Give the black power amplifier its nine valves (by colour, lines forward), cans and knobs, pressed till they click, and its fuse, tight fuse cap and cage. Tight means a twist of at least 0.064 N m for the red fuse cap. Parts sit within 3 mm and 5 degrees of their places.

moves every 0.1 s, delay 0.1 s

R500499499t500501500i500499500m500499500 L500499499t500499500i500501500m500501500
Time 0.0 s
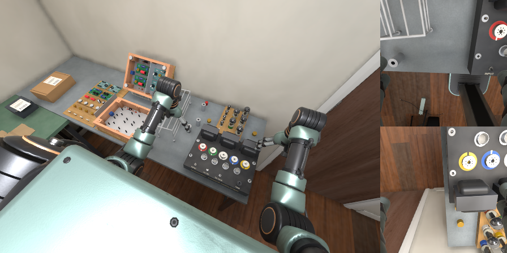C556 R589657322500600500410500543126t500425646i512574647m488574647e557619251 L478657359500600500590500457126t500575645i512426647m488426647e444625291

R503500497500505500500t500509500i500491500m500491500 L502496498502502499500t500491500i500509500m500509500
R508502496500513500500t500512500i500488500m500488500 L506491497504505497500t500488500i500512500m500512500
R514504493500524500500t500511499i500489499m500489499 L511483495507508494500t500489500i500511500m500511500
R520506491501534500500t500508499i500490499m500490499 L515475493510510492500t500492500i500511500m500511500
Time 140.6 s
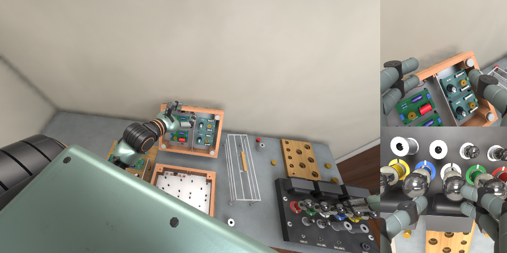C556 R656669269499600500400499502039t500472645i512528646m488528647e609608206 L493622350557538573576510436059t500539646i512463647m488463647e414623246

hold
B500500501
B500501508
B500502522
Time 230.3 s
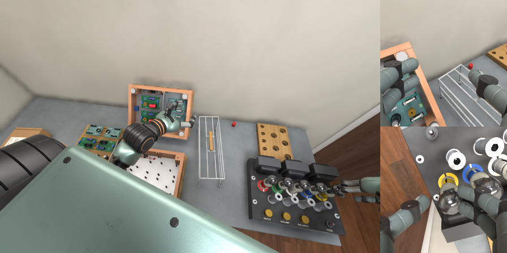C556 R641652278501600501410500544033t500475646i512524646m488525646e607610207 L493622350557538573576510436059t500539646i512463647m488463647e414623247

B517525546
B521533559
B523538569
B525541574
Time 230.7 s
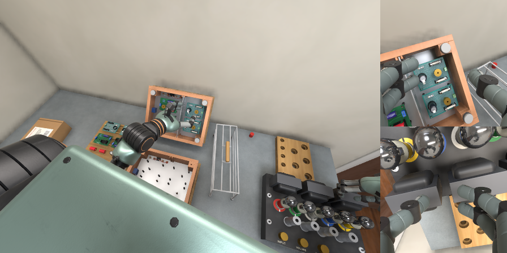C556 R641652278500600501410500544033t500475646i512524646m488525646e607610203 L493622351557538573576510436059t500539646i512463647m488463647e414623248

B524540573
B523539570
R500499496501500500500 B521534564
B518528553
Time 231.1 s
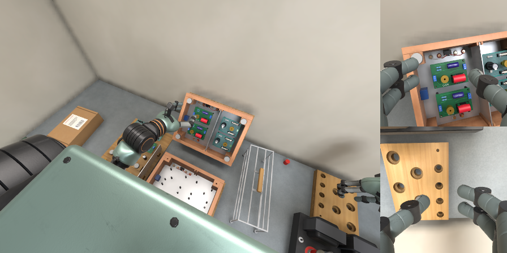C556 R641652277501600501410500544033t500475646i512524646m488525646e608610201 L493622350557538573576510436059t500539646i512463647m488463647e415623246

R500499498 B513520538
B506511520
hold
hold
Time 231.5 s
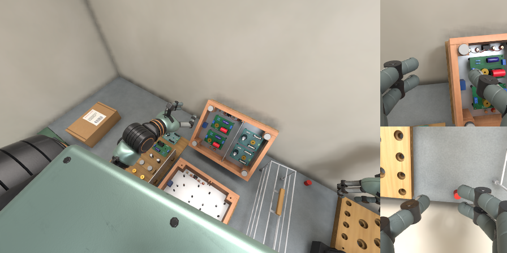C557 R642651276501600501410501544033t500475646i512524646m488525646e609609204 L494623349557538573576509436059t500539646i512463647m488463647e414622244

hold
hold
hold
hold
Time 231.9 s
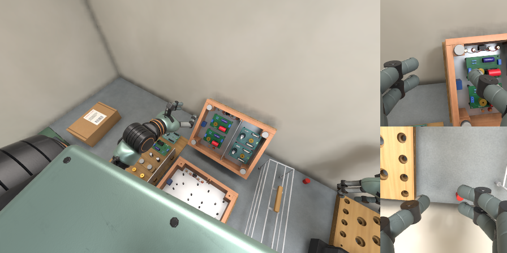C556 R641652278501600501410500544033t500475646i512524646m488525646e607609207 L493622350557538573576510436059t500539646i512463647m488463647e413623247

hold
hold
hold
hold
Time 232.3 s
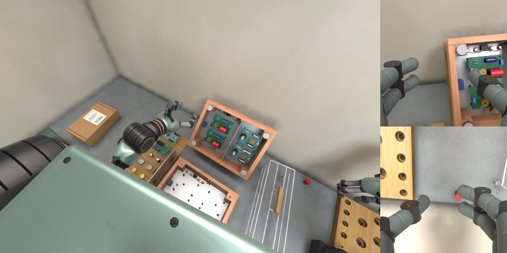C556 R641652277501600501410500544033t500475646i512524646m488525646e608609206 L493622350557538573576510436059t500539646i512463647m488463647e414623246

R499506506
R499515514
R499525523500499500500
R500533529
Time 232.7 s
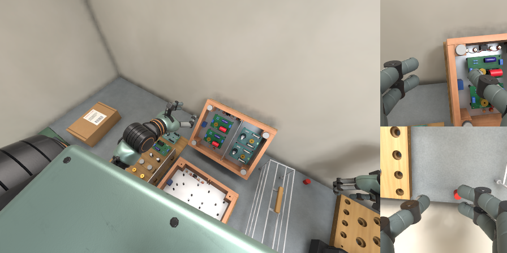C556 R642656281500600501410500544033t500475646i512524646m488525646e605612210 L493622350557538573576510436059t500539646i512463647m488463647e414623247

R499540534502498499500
R499541534505498497500
R499538529507499496500
R499531522507499496500
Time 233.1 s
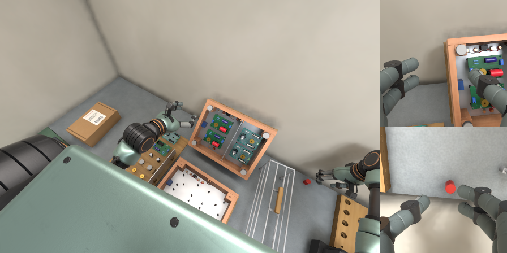C556 R642672295502600505409500542033t500475646i512524646m488525646e597616224 L493622350557538573576510436059t500539646i512463647m488463647e414623246

R500523514506499497500
R500515507505500497500
R500509503
hold
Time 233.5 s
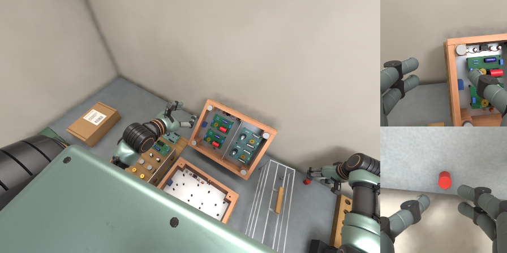C556 R642682301506599512409500541033t500475646i512524646m488525646e593618228 L493622350557538573576510436059t500539646i512463647m488463647e414623246

hold
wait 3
R499498499
hold
hold
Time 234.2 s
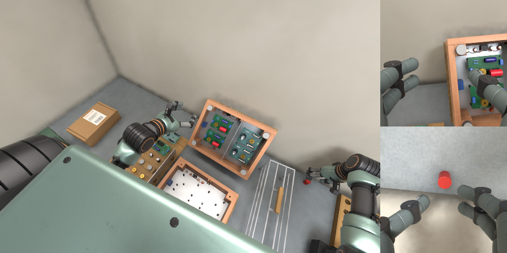C556 R642682301506599513409500541033t500475646i512524646m488525646e593618228 L493622350557538573576510436059t500539646i512463647m488463647e414623246

R499499499
hold
R499500499
R500505500
R500512501
R500519501
R499524500500500501500
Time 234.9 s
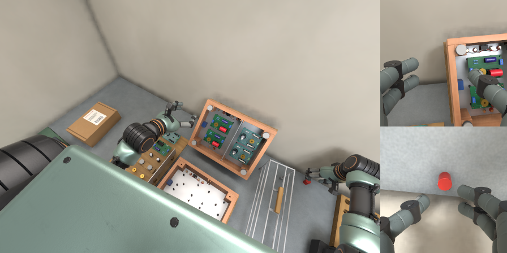C556 R642684301506599513409500541033t500475646i512524646m488525646e593618229 L493622350557538573576510436059t500539646i512463647m488463647e414623246

R499523499
R499518499t500505500i500496500m500496500
R499512499t500506500i500495500
R499507499t500506500m500496500
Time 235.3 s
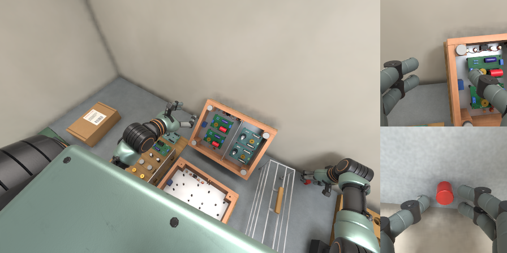C556 R642694301505599513409499541031t500476646i512524646m488524646e592617232 L493622350557538573576510436059t500539646i512463647m488463647e414623246

R500503499t500506500i500495500m500496500
Rt500506500i500495500m500496500
Rt500506500i500495500m500496500
Rt500503500i500498500m500496500
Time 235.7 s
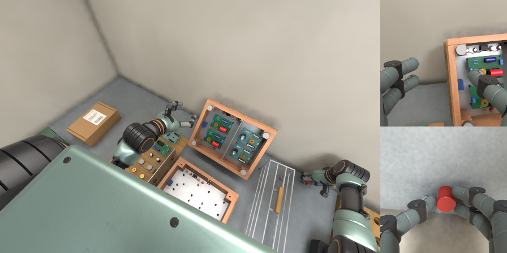C556 R642696301505599513409499541018t500484646i512518647m488519646e592617233 L493622350557538573576510436059t500539646i512463647m488463647e414623246

Rt500502499m500499500
R499499499t500517492i500487495m500489496
Rt500531482i500476489m500477490
Rt500539473i500468483m500469484
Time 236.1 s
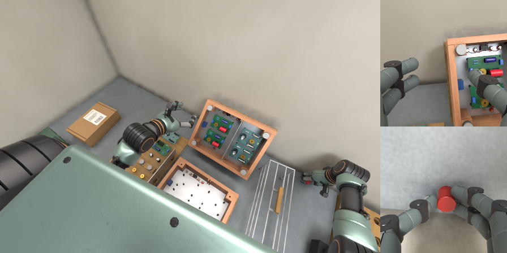C556 R642696301505599513409499541014t500486646i512516647m488518647e592617233 L493622350557538573576510436059t500539646i512463647m488463647e414623246

Rt500536474m500468483
Rt500535475m500467483
hold
Rt500534476m500467482
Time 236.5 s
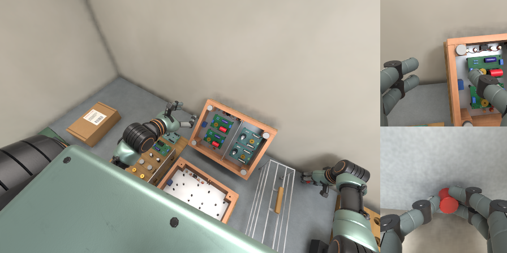C556 R642696301505599513409499541009t500489644i512514646m488518646e592617233 L493622350557538573576510436059t500539646i512463647m488463647e414623246

R500498499
R500491499
R500481499500499500500
R502469498499498500500
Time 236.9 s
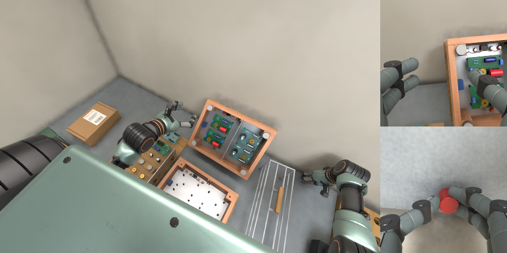C556 R642695301505599513409499541009t500489644i512514646m488518646e592617232 L493622350557538573576510436059t500539646i512463647m488463647e414623246

R504458496498497500500
R508448494497494501500
R510444492497492501500
R512443491498492500500
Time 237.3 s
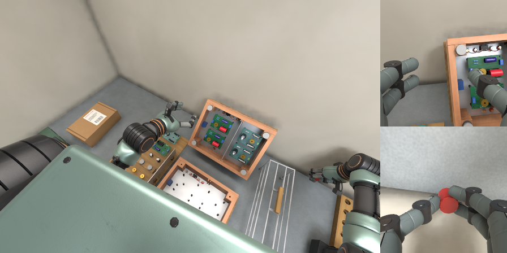C556 R644679300504599510407500537009t500489644i512514646m488518646e595616229 L493622350557538573576510436059t500539646i512463647m488463647e414623246

R512446491499492500500
R511455492500492500500
R509465494500494500500
R507474495500495500500
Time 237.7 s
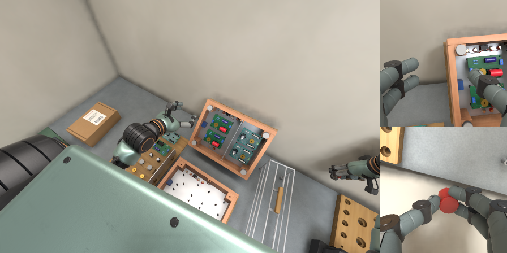C556 R649658297503599509403501525009t500489644i512514646m488518646e603612226 L493622350557538573576510436059t500539646i512463647m488463647e414623246

R505481497
R502491498500498500500
R500497499t500534477m500466481
hold
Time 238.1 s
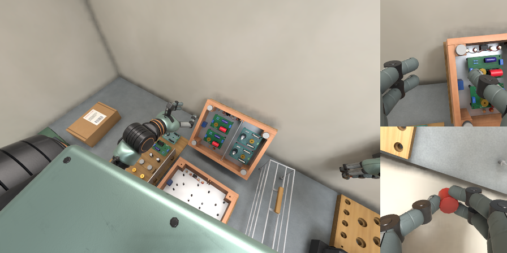C556 R651650296503599510402501520009t500489644i512514646m488518646e606609225 L493622350557538573576510436059t500539646i512463647m488463647e414623246

hold
B497499496
B488498486
B474496471
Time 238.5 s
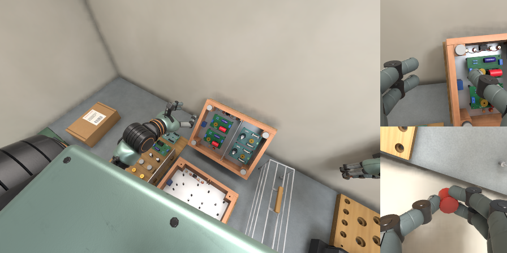C557 R651650295503600509402501520009t500489644i512514646m488518646e606609225 L493622350557538573576510436059t500539646i512463647m488463647e414623246

R499498495501500500500 B460494456
B448492443
B441491435
B436490428
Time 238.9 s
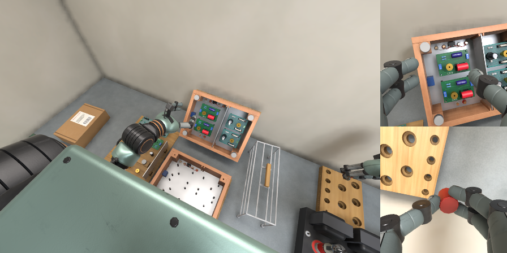C557 R651650294503599510402501520009t500489644i512514646m488518646e607609228 L493622349557538573576510436059t500539646i512463647m488463647e412622246

B435491426
B439492430
B444493436
Rt500533478m500465480 B452493446
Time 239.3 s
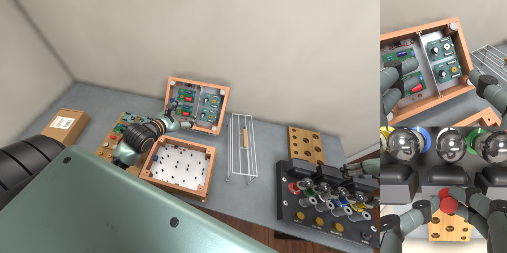C556 R651650296502599510402500520009t500489644i512514646m488518646e606609231 L493622350557538573576510436059t500539646i512463647m488463647e413623248

B465495460
B477496473
hold
hold
